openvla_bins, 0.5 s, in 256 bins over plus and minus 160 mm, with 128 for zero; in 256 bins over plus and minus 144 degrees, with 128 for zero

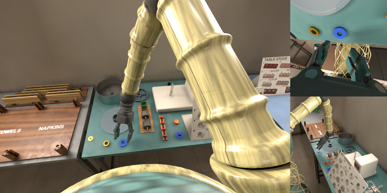R -122 222 723, -14 98 16, 97 16 -16, 60. Base. Camera 1614, 0 -69 -72

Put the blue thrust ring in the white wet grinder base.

123 141 135 128 128 128 136 128 128 128
